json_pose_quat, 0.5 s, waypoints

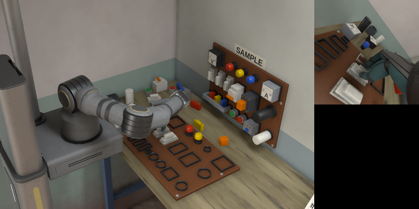R 401 2 48, 1 1 -100, 3 100 1, 9, tips 13 26 104, 17 47 105, 5 48 104. Base. Camera -361 -1138 1081, 45 70 -56, 84 -54 0
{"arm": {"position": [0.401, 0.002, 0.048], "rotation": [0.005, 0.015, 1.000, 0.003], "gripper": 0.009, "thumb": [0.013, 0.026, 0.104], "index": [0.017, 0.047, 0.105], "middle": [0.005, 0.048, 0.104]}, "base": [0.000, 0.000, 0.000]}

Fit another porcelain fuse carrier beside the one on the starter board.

{"arm": {"position": [0.401, 0.001, 0.029], "rotation": [0.004, 0.015, 1.000, 0.002], "gripper": 0.000, "thumb": [0.016, 0.053, 0.092], "index": [0.017, 0.028, 0.096], "middle": [0.004, 0.039, 0.100]}}
